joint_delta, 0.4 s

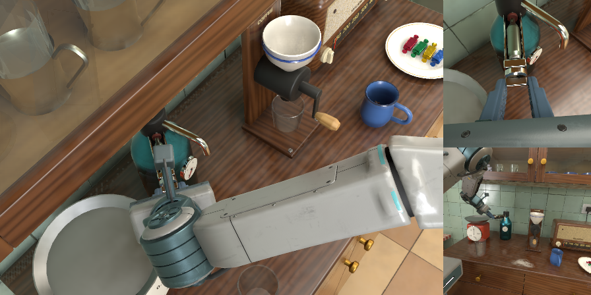R joints -28 45 81 118 79 -64 101, 173 546 1086, 40 57 -71, 82 -57 0, 26. Torso joints 562. Camera -23 233 1742, 39 39 -84, 63 -78 -7

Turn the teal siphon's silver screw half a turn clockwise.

R507502504505491507511474
